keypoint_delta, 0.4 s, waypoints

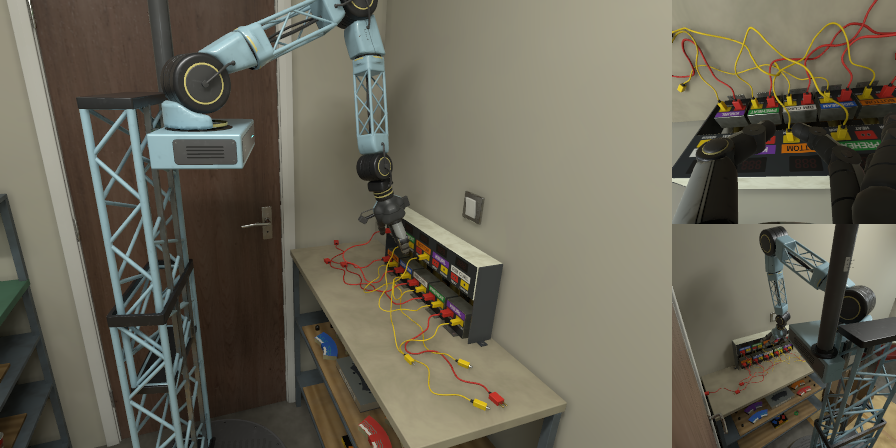R 223 511 1230, 37 93 5, -15 0 99, 21, tips 0 -23 175, 30 125 157, 0 21 178, -30 125 157. Base. Camera 737, 1 34 94, 100 -2 0

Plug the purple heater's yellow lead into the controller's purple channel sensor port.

R531519369495500482506500492t500500500i500500499m500500500r500499500
